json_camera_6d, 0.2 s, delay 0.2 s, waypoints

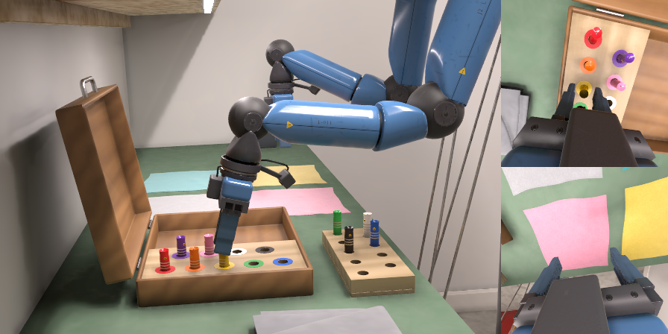R 86 -73 1616, 4 97 22, -8 -22 97, 94. L -48 133 1066, -22 96 20, -7 -21 97, 36. Base. Camera 449, -4 -97 -22
{"right": {"position": [0.086, -0.073, 1.616], "rotation": [-0.996, 0.056, -0.066, -0.077, -0.218, 0.973], "gripper": 0.094}, "left": {"position": [-0.048, 0.133, 1.066], "rotation": [-0.973, -0.198, -0.115, -0.071, -0.215, 0.974], "gripper": 0.036}, "base": [0.000, 0.000, 0.000]}

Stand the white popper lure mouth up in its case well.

{"right": {"position": [0.086, -0.072, 1.616], "rotation": [-0.997, 0.053, -0.058, -0.068, -0.214, 0.974], "gripper": 0.094}, "left": {"position": [-0.039, 0.115, 1.061], "rotation": [-0.974, -0.194, -0.114, -0.071, -0.215, 0.974], "gripper": 0.036}, "base": [0.000, 0.000, 0.000]}
